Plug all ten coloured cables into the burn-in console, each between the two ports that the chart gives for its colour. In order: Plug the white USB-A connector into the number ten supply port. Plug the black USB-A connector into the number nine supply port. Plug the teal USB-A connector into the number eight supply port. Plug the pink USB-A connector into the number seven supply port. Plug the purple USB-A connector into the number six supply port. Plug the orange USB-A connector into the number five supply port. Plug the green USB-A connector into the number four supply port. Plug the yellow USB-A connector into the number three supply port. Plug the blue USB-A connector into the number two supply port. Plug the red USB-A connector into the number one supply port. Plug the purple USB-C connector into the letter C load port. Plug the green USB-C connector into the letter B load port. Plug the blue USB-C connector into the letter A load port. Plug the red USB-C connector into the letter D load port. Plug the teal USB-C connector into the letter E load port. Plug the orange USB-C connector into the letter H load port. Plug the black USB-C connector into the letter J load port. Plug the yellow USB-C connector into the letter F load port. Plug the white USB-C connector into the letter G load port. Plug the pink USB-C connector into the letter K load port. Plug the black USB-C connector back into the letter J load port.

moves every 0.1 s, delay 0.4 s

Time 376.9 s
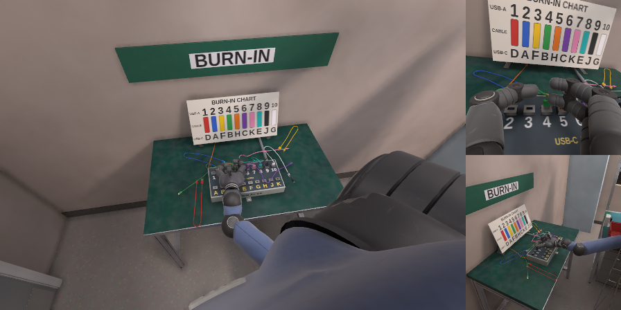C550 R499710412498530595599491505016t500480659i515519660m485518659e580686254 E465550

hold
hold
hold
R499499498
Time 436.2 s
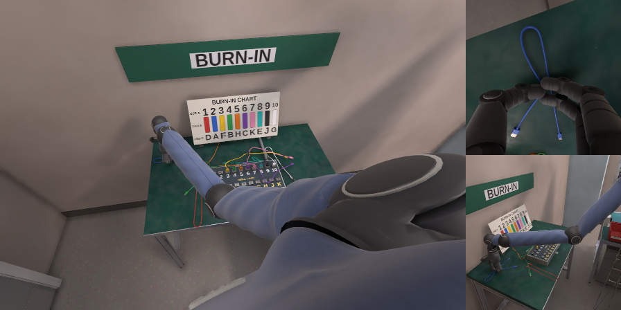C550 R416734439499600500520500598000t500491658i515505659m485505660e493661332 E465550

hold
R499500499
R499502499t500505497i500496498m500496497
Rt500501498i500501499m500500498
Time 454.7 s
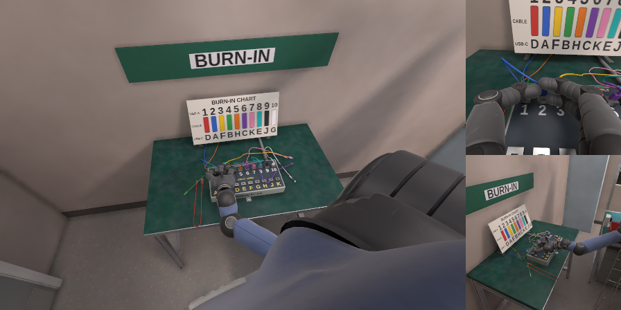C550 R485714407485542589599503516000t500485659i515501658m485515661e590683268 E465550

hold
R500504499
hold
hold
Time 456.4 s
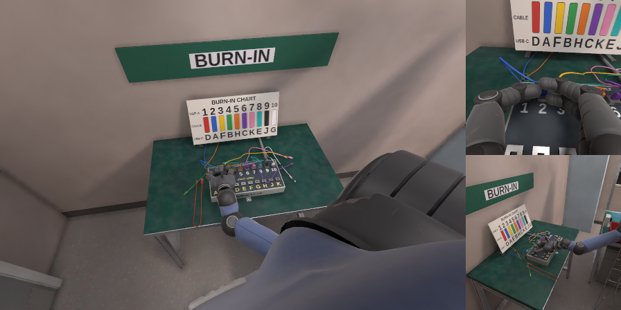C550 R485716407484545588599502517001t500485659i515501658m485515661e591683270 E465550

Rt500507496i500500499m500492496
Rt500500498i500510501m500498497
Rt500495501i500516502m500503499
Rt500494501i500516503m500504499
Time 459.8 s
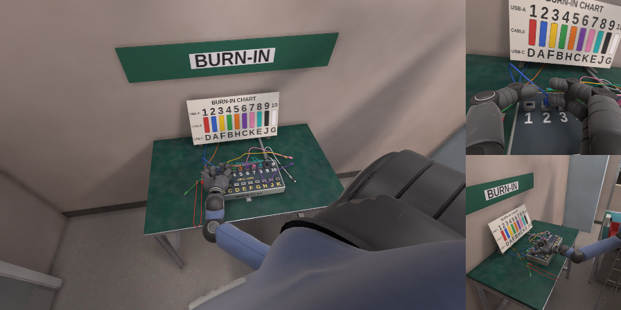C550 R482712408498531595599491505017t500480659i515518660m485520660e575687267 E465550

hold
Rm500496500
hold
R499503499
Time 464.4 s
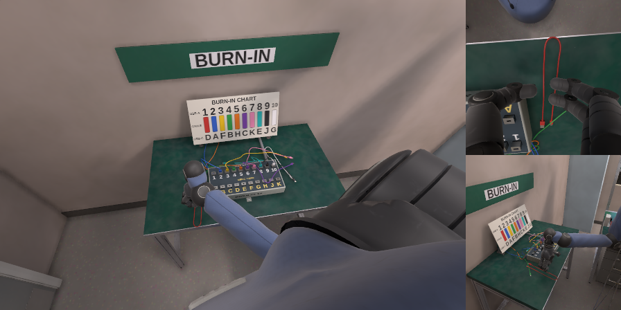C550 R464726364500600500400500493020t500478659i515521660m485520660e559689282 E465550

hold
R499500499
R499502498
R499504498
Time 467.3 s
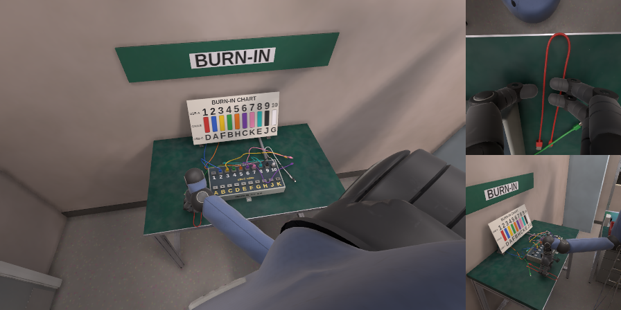C550 R464736364500600500400500492014t500481659i515518660m485518660e556690278 E465550

Rt500504500i500495500m500495500
Rt500504500i500495500m500495500
Rt500504500i500496500
Rt500500499i500499499m500499499
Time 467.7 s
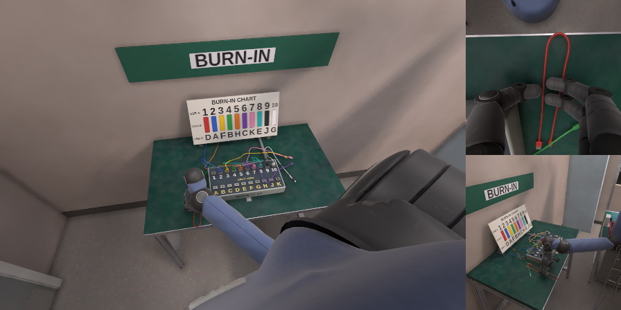C550 R464736364500600500400500492004t500486659i515512660m485512660e556690278 E465550

Rt500502499i500498499m500497499
Rt500503498i500497498m500496498
hold
hold
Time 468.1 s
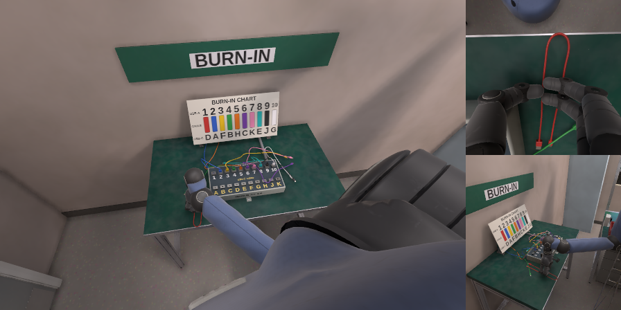C550 R464736364500600500400500492000t500490659i515508660m485508660e556690278 E465550

hold
R498496497500502500500
R494493494500504500500
R488490490500507500500
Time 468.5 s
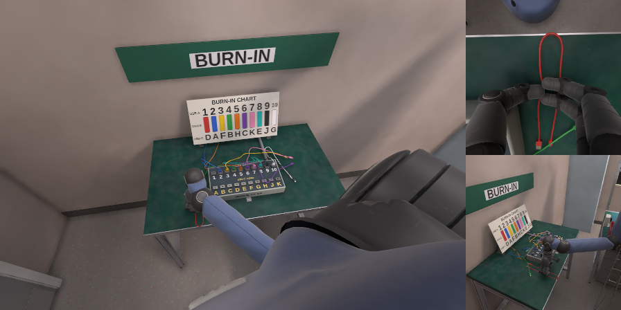C550 R464736364500600500400500492000t500491658i515507659m485506660e556690278 E465550

R483487488500510500500
R479487486500511500500
R477489485500512500500t500502499
R474492486500512500500
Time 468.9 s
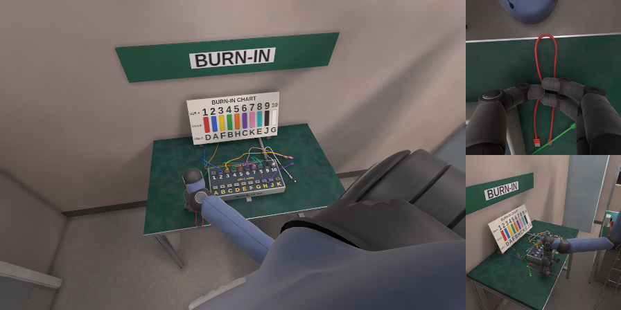C550 R461734362500600500400500498000t500491658i515506659m485506659e557689280 E465550

R473494487499512500500
R473496489499512500500
R472498489499512501500t500502499
R471500491500512501500
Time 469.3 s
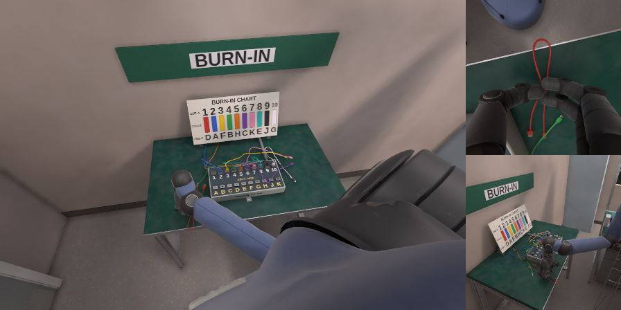C550 R452730357500600501401500516000t500491658i515506659m485506659e555689287 E465550

R471501492500512500500e480498511
R471502495500512500500i500498500e478498512
R471502496500512501500e476498507
R472503497500512501500
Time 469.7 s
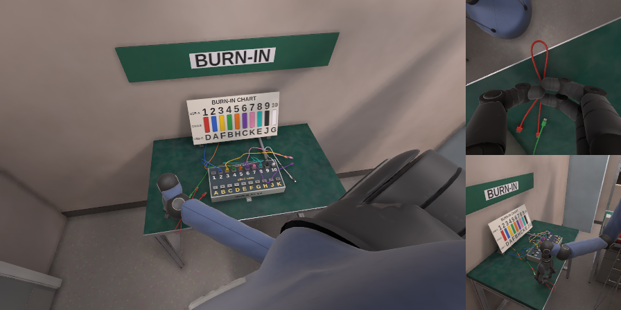C550 R440729353500600500406500534000t500491658i515506659m485505659e548688292 E465550

R472505497500512500500t500502499i500498499m500498499
R472505498500512500500
R475505499500511501500
R481503500500508501500
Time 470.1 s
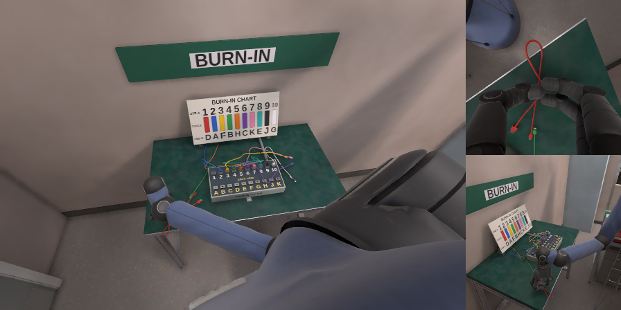C550 R428731351500600500414500550000t500492658i515505659m485505659e538687297 E465550

R488502499500505500500
R495500500501503500500
R498499499501501501500
hold
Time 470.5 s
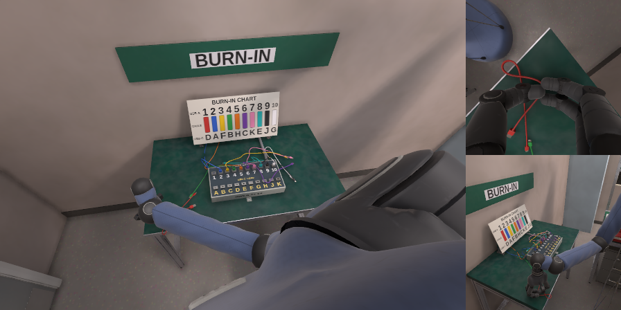C550 R417734351500600500423500563000t500492658i515505659m485505659e529686298 E465550

hold
hold
R500500499t500505497i500496498m500495498
R500502499t500507496i500494497m500494497
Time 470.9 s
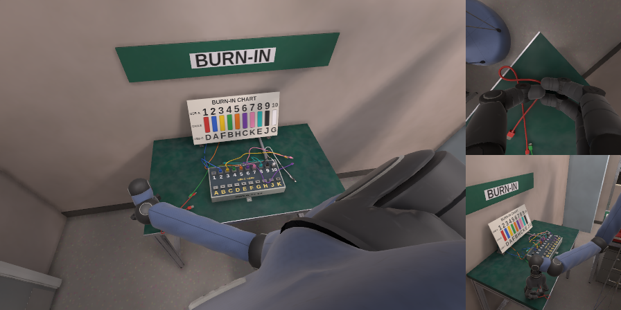C550 R416734351500600500424500565000t500492658i515505659m485505659e527686298 E465550

Rt500502497i500499498m500499498
Rt500493500i500509500m500508500
Rt500487501i500515501m500515501
Rt500486502i500515502m500515502
Rt500492501m500509501
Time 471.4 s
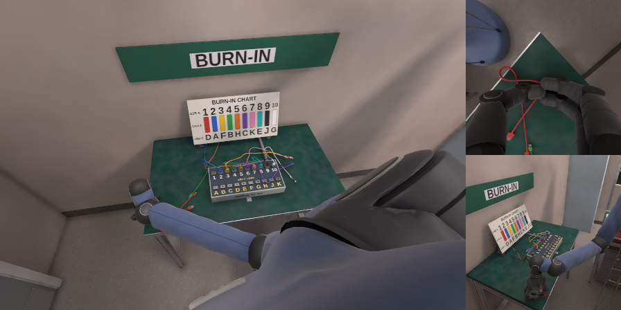C550 R416735351500600500424500565000t500492658i515504659m485505660e527686297 E465550

hold
hold
hold
hold
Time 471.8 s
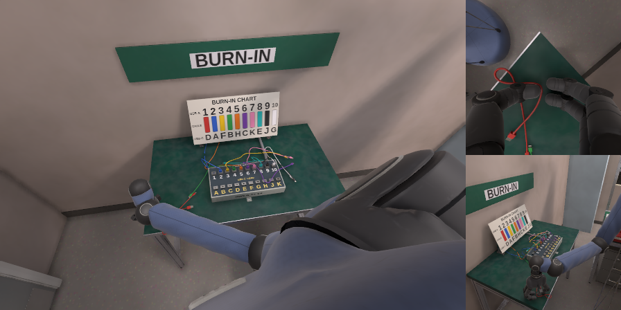C550 R416735351500600500424499565013t500481658i515517660m485517660e527686297 E465550

R500498499
R500495499
R500492500
R503488503
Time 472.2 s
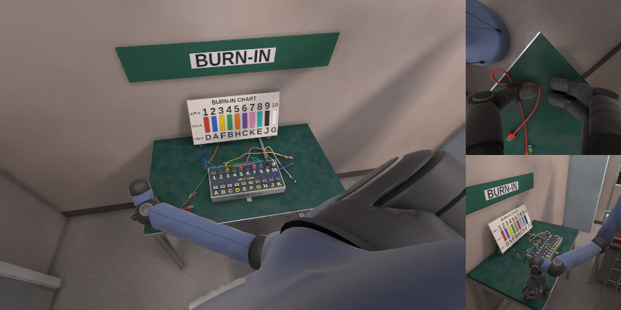C550 R416735351500600500424499565020t500478659i515521660m485520660e527686297 E465550

R506486506
R511486511
R513488514
R509493509
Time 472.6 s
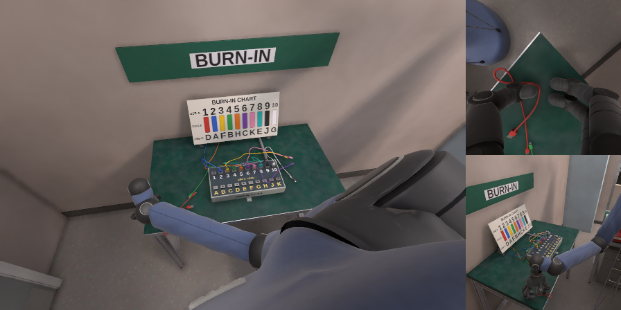C550 R416732352500600501424499565020t500478659i515521660m485520660e528685299 E465550

hold
hold
hold
R500498499
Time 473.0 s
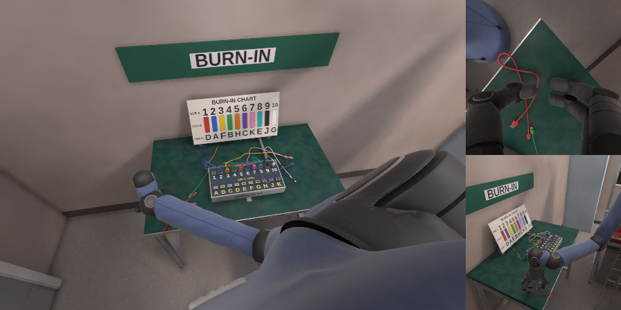C550 R421728357499600500424499565020t500478659i515521660m485520660e531685302 E465550

hold
hold
hold
hold
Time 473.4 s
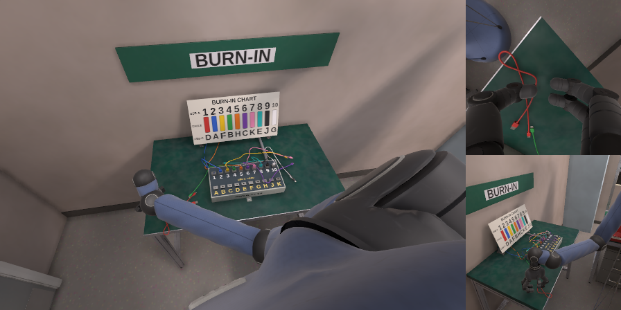C550 R421728357500600500424499565020t500478659i515521660m485520660e531685302 E465550

hold
hold
hold
hold
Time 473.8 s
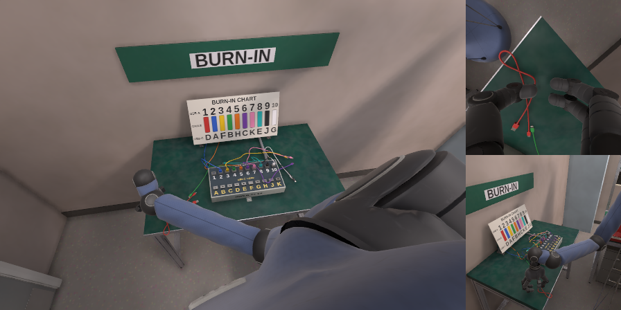C550 R421728357500600500424499565020t500478659i515521660m485520660e531685302 E465550

hold
R500493499
R500485499
R502472499503501502500e509496518
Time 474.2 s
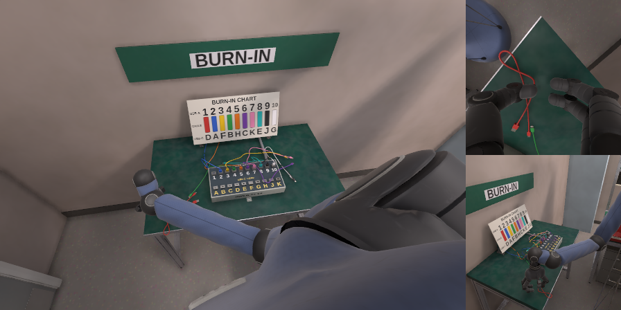C550 R421728357500600500424499565020t500478659i515521660m485520660e531685302 E465550

R506461500507502504500
R516452504512504507500
R527450508515507510500
R542462514513510510500
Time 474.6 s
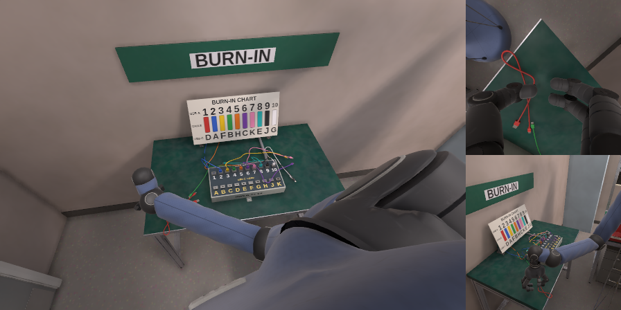C550 R421722357499600502425497566020t500478659i515521660m485520660e533684306 E465550

R551480518507512508500e558493508
R549505520496514502500
R541526518487515496500
R527544512485514493500
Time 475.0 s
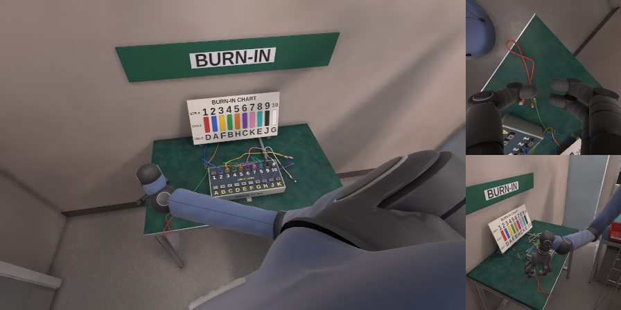C550 R432703361488597522433475570020t500478659i515521660m485520660e554680320 E465550

R515551507487513493500
R508548503491509494500e482507482
R504538501495505496500e485505485
R502525500498502498500e490504488
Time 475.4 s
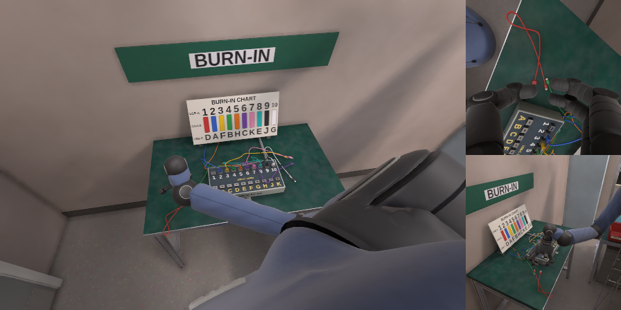C550 R449711369492599512448486584020t500478659i515521660m485520660e560682311 E465550

R501515498
R501506498
R500501499
hold
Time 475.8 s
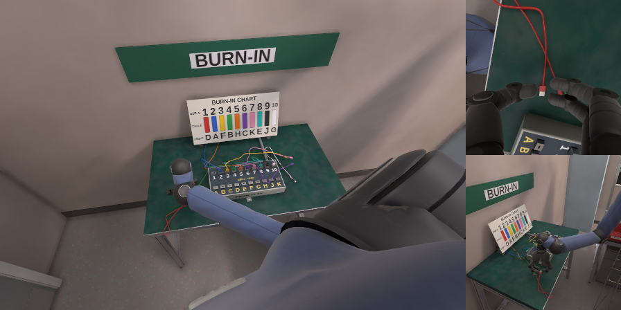C550 R452729370498600502456498590020t500478659i515521660m485520660e554685303 E465550

hold
R500499499t500501500i500499500m500499500
R500501499500499500500
R501503500500497500500
R501504501500497500500
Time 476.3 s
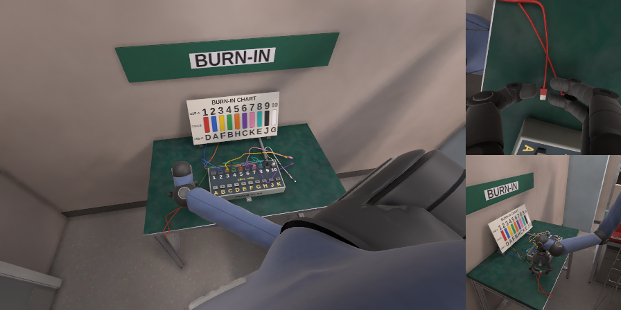C550 R452731370499600502456497590020t500478659i515521660m485520660e554686302 E465550

R501503501500497500500
R500503501501497499500
R500503500501498499500
R500503500
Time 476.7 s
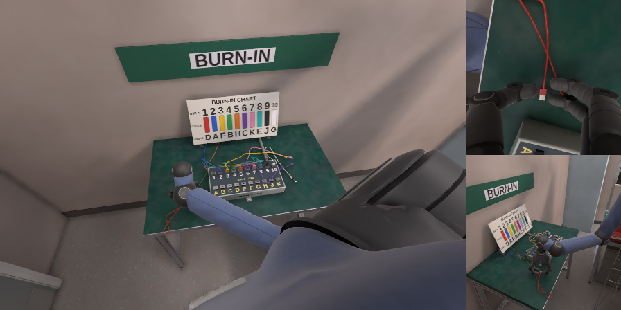C550 R452732370499600502453498588018t500479659i515520660m485519660e553686300 E465550

R500503499
R500503499
R500503499
R500503499
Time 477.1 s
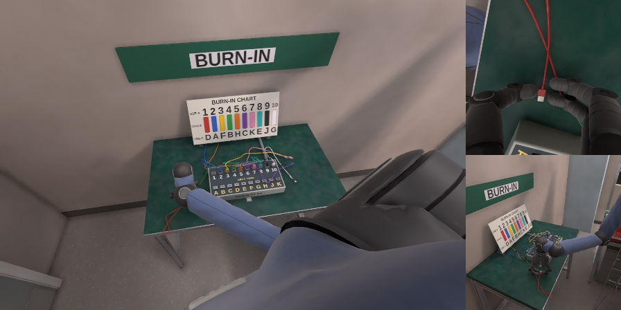C550 R452734371499600502450498587018t500479659i515520660m485519660e552686300 E465550

R500503498
R500502498
R500498498
hold
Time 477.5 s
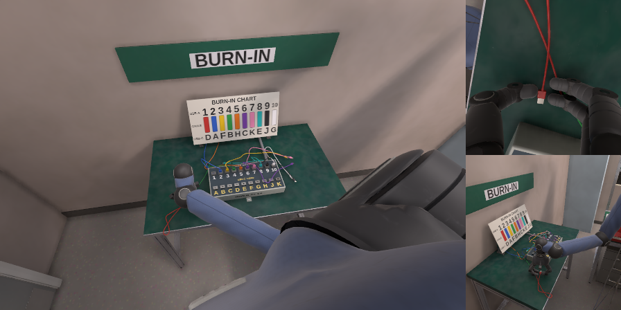C550 R453736371499600502451498587018t500479659i515520660m485519660e551687298 E465550

hold
hold
hold
R500499499
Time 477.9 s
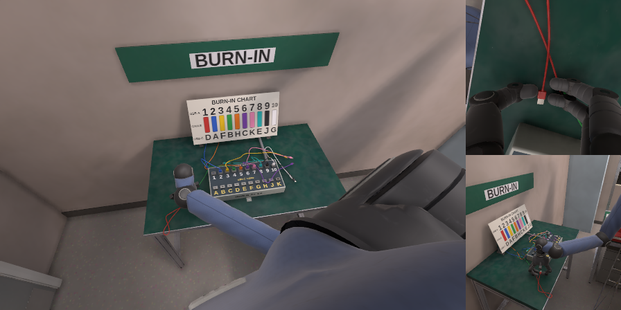C550 R453736371499600502451497587018t500479658i515520660m485519660e551687298 E465550

R500499499501499501500
R500499498503497502500i500499500
R501499498504497502500t500504500i500495500m500495500
hold
Rt500504500i500495500m500495500
Rt500504500i500495500m500495500
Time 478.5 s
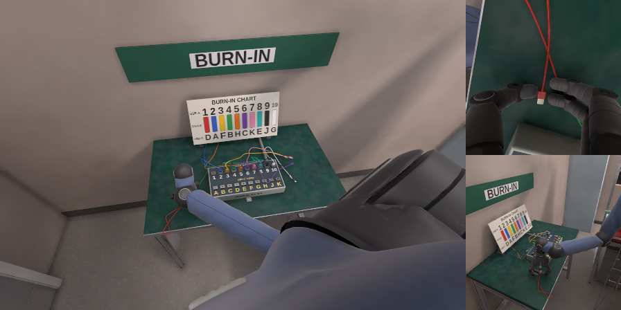C550 R453736371498600503450496586018t500479658i515520660m485519660e552687296 E465550

R499499499i500495500m500498500
Rt500498500i500495500m500500499
R500500499i500495500m500500499
Ri500495500
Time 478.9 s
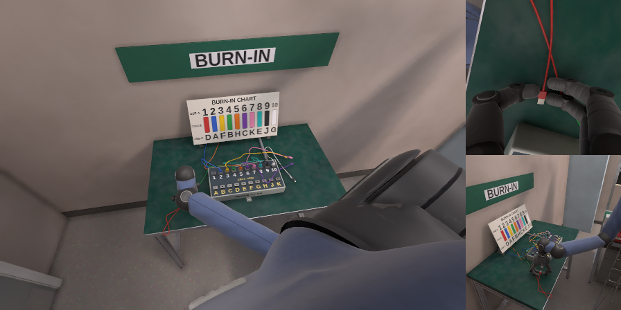C550 R453736371497600506448493585009t500483658i515515660m485515660e552688294 E465550

Ri500495500
Ri500494500
R500500498t500502500i500499499m500499500
Rt500504499i500498498m500497499
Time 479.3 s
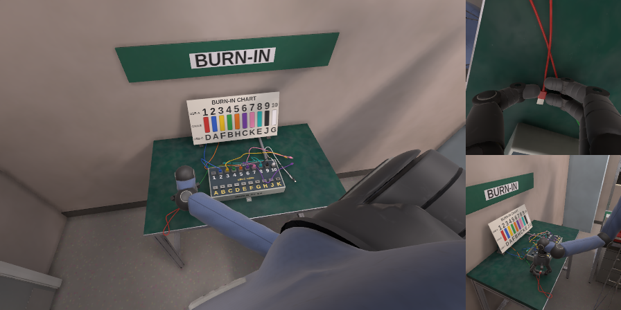C550 R453736371497600506448493585007t500482658i515509660m485514660e552688294 E465550

Rt500505499
hold
hold
Ri500497499m500496499
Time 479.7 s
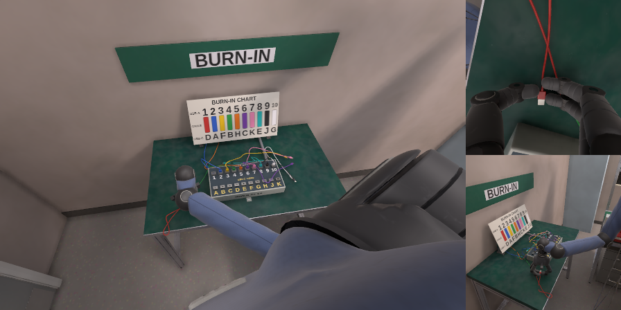C550 R453736371497600506448493585006t500482658i515506660m485514660e552688294 E465550

Rt500504498m500496498
Rt500505498i500496498m500495498
hold
R499499499t500506498m500494498
R499497499t500507497i500496497m500494497
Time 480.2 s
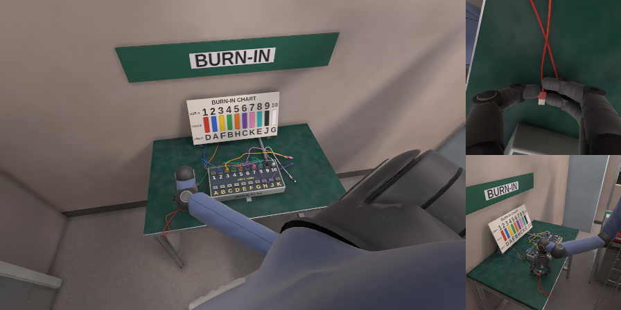C550 R453736371497600506448493585004t500483658i515506660m485514660e552688294 E465550

R500493499i500495497m500493497
R500489499t500507496
R500485499t500508496m500492497
R500483499i500495497m500492496
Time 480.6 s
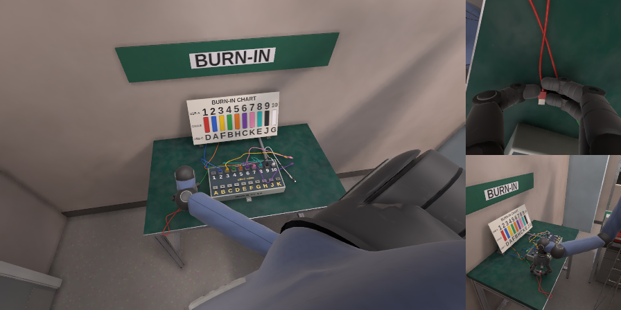C550 R453736371497600506448493585004t500484659i515505660m485514660e552687295 E465550

R500486499t500509495i500494497
R499492498
hold
Rt500510495i500494497m500491496
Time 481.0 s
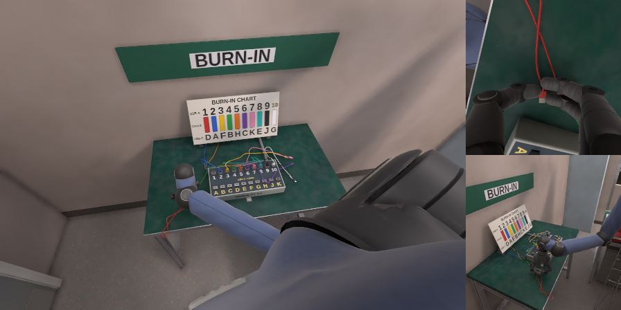C550 R453730371497600506448493585003t500484659i515505659m485514661e555686299 E465550

R500499499
R500498499
R500493499
R501486500501500500500
R502475502506500501500m500490495
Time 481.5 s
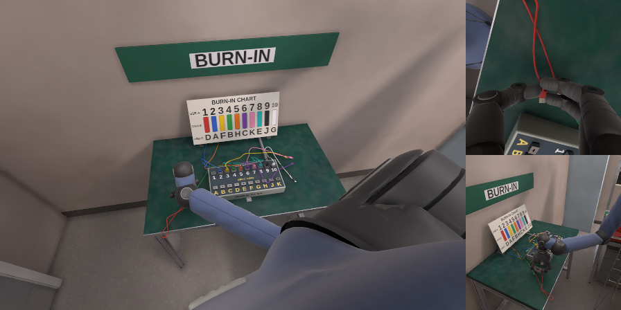C550 R453729371497600506448493585002t500485659i515504660m485514661e555686300 E465550

R503467504512500503500
R504470504516501505500
R504478503518501507500
R503481503519500509500
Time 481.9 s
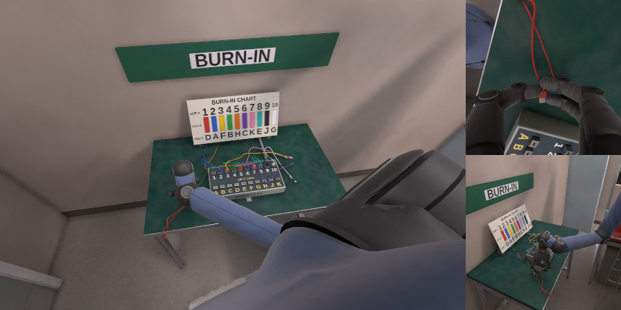C550 R453723371496599510448490585002t500485659i515504660m485514661e559685304 E465550

R503481503520500509500
R504483504519501511500
R505485507519501515500
R504487504518501518500
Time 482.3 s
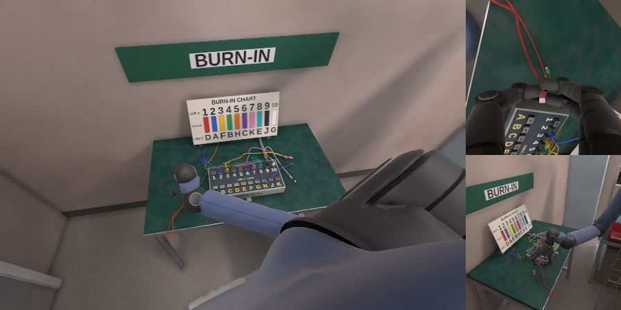C550 R454713374488593535451464579002t500485660i515504660m485514661e575679313 E465550

R506487504519502519500e534509435
R508487507519505523500e545494458
R510488514517507530500e549485474
R511490517513510536500e540487476
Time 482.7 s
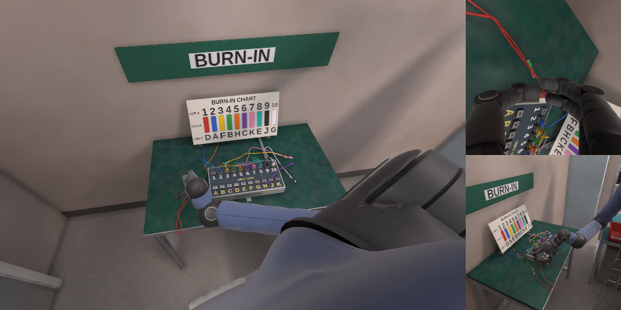C550 R456706378472576558462435566002t500485660i515504660m485514661e590676307 E465550

R514489520507516540500
R515488521499521541500
R516489520493526539500
R518491520489529536500e460522459
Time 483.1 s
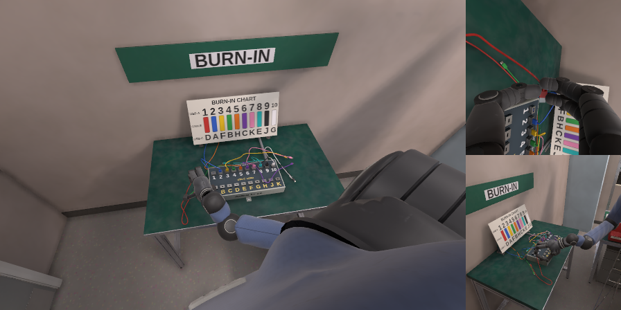C550 R459701385455546577500414551001t500485659i515502659m485515662e606674294 E465550

R520494520487531535500e449524459
R522500520488532534500e443522461
R521513518493531533500
R518523515498526529500
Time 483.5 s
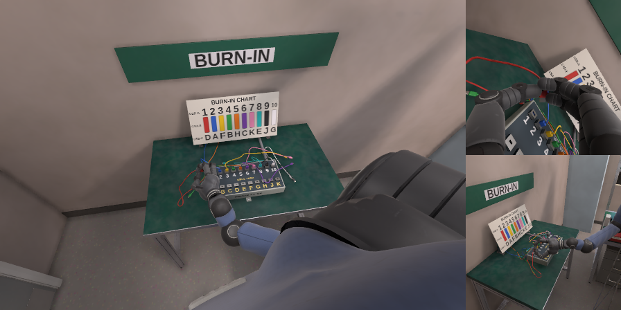C550 R465696394464529589562437546000t500486659i515500657m485515662e598680278 E465550

R512529509501518521500
R507528504503510512500
R503521501502505505500
R502512500e498501502
